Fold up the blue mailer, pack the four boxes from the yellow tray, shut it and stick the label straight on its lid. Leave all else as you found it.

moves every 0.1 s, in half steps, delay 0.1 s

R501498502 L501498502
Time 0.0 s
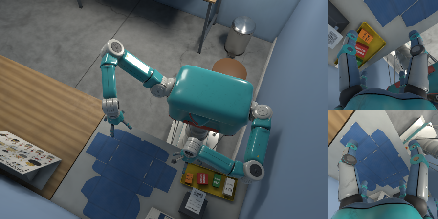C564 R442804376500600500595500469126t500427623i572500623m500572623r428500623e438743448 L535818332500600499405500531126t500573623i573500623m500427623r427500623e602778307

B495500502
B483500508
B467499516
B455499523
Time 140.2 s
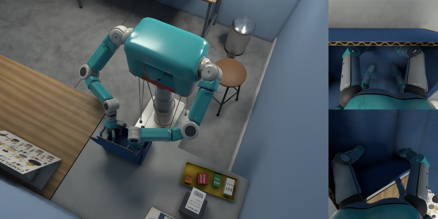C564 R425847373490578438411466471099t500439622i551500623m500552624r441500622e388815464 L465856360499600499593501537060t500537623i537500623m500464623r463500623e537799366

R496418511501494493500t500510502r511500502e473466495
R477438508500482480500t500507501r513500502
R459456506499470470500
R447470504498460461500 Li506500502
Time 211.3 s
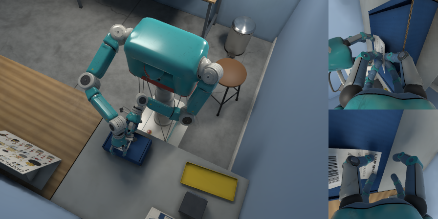C564 R443835349496593464421475444058t500465623i536500623m500536623r466500623e403783426 L452835374461553424452559565010t500511620i511500621m500488621r489500621e539831401

Rr489500502 L501496508
Rt500490502 L502496510
hold
Rr488500503 Lr497500500
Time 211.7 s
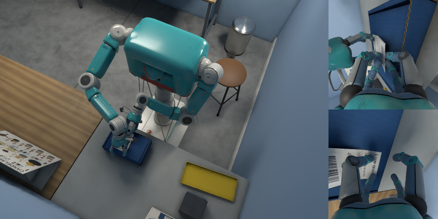C564 R443835349496593464421475444058t500465623i536500623m500536623r466500623e403783426 L452835375462553424452559565012t500513621i511500621m500488621r487500622e539831402

Rt500489502 Lt500501500r498500500
Rr487500503 Lr499500499
Lt500500499
Rt500489502r486500502 Lt500499499r501500499
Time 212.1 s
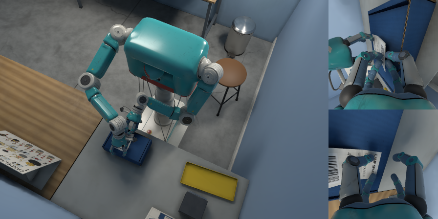C564 R443835349496593464421475444058t500465623i536500623m500536623r465500623e403783426 L452835375462553424452559565013t500514622i511500621m500488621r486500622e539832402

Rt500489501 Lt500499500i502500501m500498501r500500501
Rt500488501 Lt500501501i504500501m500496501r499500501
R496522502r485500502 Lt500502502i505500502r498500501
L502498499t500503502m500496501r498500501
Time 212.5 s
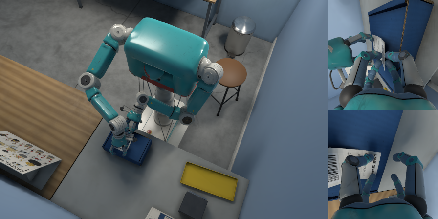C564 R443835348496593464421475444059t500464623i536500623m500536623r465500623e403783426 L452834376461553424452559565015t500514621i513500621m500486622r486500622e539832402

Lr498500501
Rr485500502 L500498500i502500501
hold
R496522502r484500502
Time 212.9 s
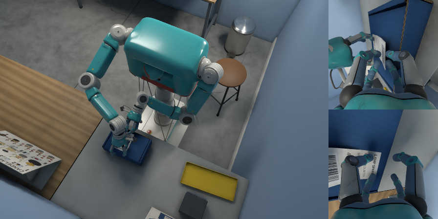C564 R443835348496593464421475444059t500463623i536500623m500536623r465500623e403783426 L453834376461553424452559565020t500516623i516500623m500484623r484500623e539832402

hold
Rt500490502
Rr483500502
hold
L499500498
Rr482500502
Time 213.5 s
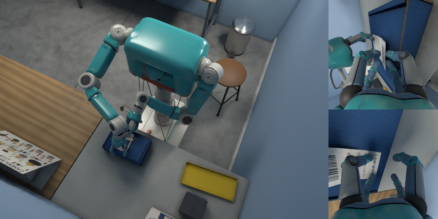C564 R443835348496593464421475444059t500463623i536500623m500536623r465500623e403783426 L453834376461553424452559565020t500517623i517500623m500484623r484500623e539832402

Rt500491501 L498500496
hold
hold
Rr481500502 L499498503
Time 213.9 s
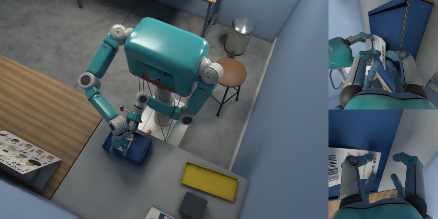C564 R443835348496593464421475444059t500463623i536500623m500536623r465500623e403783426 L453834376461553424452559565020t500517623i517500623m500484623r484500623e539832402

L505496515
Rt500492502 L515494524t500505500i504500500m500495500r495500500
L537486505t500513500i513500500m500487500r487500500
R496518502r480500502 L561480479t500514500i514500500m500486500r486500500e549508478
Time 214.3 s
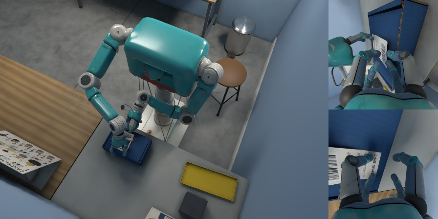C564 R443835348496593464421475444059t500463623i536500623m500536623r465500623e403783426 L454834379461553424452559565021t500517623i517500623m500483623r483500623e540832403

R496502502t500492501r480500501 L574476460e562506467
R497484503 L577474452e567504467
R502474519t500496500 L578472454r497500500e568500471
R512474536t500506499i494500499m500494499r509500499 L577470456e569496473
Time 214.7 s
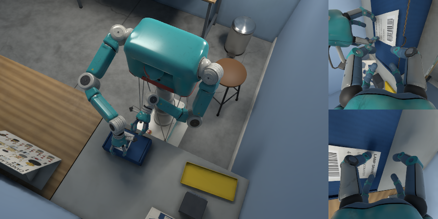C564 R443834349496593464421475444066t500457624i536500623m500536623r454500625e402783426 L469829372461553424452559566048t500531623i530500623m500470623r470500623e552834398

R520490544t500520495i479500493m500478493r536500492 L579472455e572494476
R519508542t500532489i464500483m500463482r552500481 L580474453e573492478
R512518525t500533485i463500478m500462477r548500474 L578472454e574488479
R503522512t500490503i517500505m500518505r487500504 L573474458e571484483
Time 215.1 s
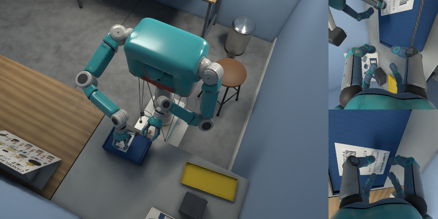C564 R446832356496593463421474444032t500474620i519500618m500519618r477500619e399783429 L485823362461553424452559565049t500531623i531500623m500469623r469500623e567833393

R501522502 L546482475
R500520500 L516492491
R500512500 L500498500
R499508503t500491502i506500501r491500502
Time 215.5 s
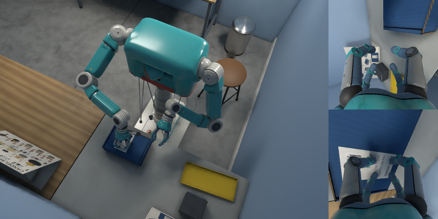C564 R446836357496593463421474445046t500471621i530500622m500531622r472500622e399786429 L496820356461553424452559565049t500531623i531500623m500469623r469500623e577830390

R499492503t500490502r489500502
R502476505t500488502r488500502e495482498
R509468520t500491502r490500501
R516472535t500500501r498500500
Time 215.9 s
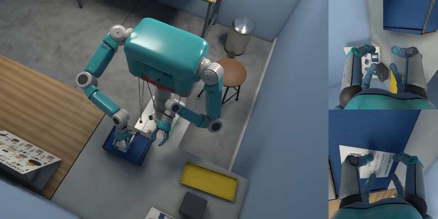C564 R446835358496593464421475444061t500462623i536500623m500536623r463500623e398784429 L495820356461553424452559565049t500531623i531500623m500469623r469500623e577830390

R518492545t500503500r502500500
R517508543t500504499
R512518527r503500500
R505522511
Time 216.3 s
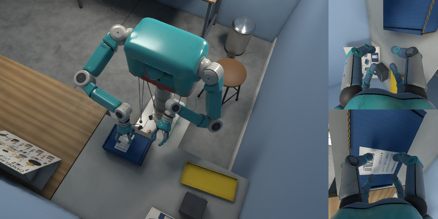C564 R450833366496593463421474444061t500462624i536500623m500536623r462500623e396784431 L495820356461553424452559565049t500531623i531500623m500469623r469500623e577830391

R501522502t500501500
R500520500
R501516502
R500516500
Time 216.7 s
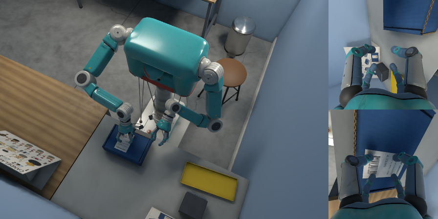C564 R450836367495593463421474444059t500464623i536500623m500536623r464500623e396786432 L495820357461553424452559565049t500531623i531500623m500469623r469500623e577830390

hold
Rt500499501r498500501
hold
Rt500498501
R498508501t500493501i505500500m500504500r493500501
R492474501t500483501i513500500m500513500r482500501
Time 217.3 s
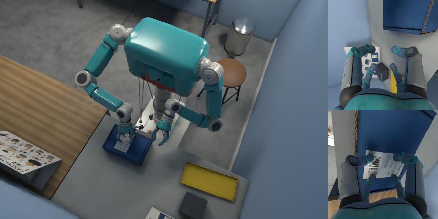C564 R450836367496593464421475444058t500465623i536500623m500536623r465500622e396787432 L496820357461553424452559565049t500531623i531500623m500469623r469500623e577830391

R480436505t500477500i515500500m500515500r476500500e478462501
R453422513t500485500i512500500r484500500
R428438524t500496500r495500500
R411454527t500503500r502500500
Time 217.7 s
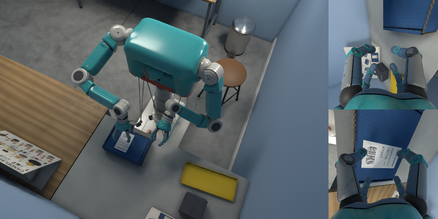C564 R445826368496593464421475444091t500445623i549500623m500549623r446500623e391781433 L496820356461553424452559565049t500531623i531500623m500469623r469500623e577830390

R409460526
R409460528
R410462530
R408462529e453470565
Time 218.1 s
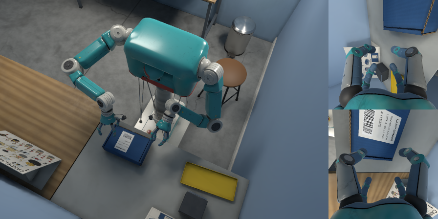C564 R426817374496593463421474444090t500448623i551500623m500552623r447500623e378775445 L495820356461553424452559565049t500531623i531500623m500469623r469500623e577830390

R415464526e461468559
R447476518
R484492507
hold
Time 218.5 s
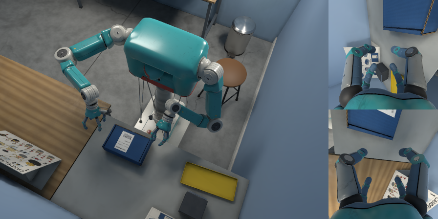C564 R409811379496593463421474444090t500448623i551500623m500552623r448500623e370770457 L495820357461553424452559565049t500531623i531500623m500469623r469500623e577830390

R500498500
hold
hold
hold
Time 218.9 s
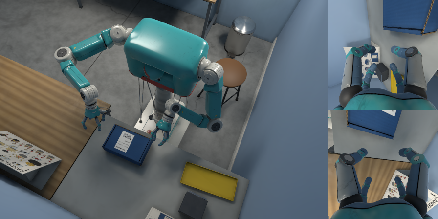C564 R409811379496593463421474444090t500448623i551500623m500552623r448500623e370770457 L495820356461553424452559565049t500531623i531500623m500469623r469500623e577830390

hold
hold
hold
hold
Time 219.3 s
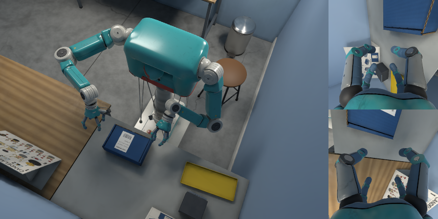C564 R409811379495593463421474444090t500448623i551500623m500552623r448500623e370770457 L495820356461553424452559565049t500531623i531500623m500469623r469500623e577830390

hold
hold
hold
hold
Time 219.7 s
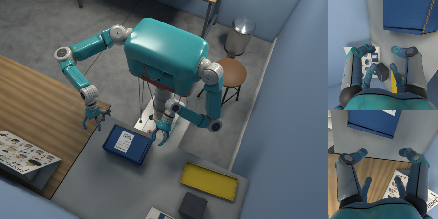C564 R409811379495593463421474444090t500448623i551500623m500552623r448500623e370770457 L495820356461553424452559565049t500531623i531500623m500469623r469500623e577830390

done
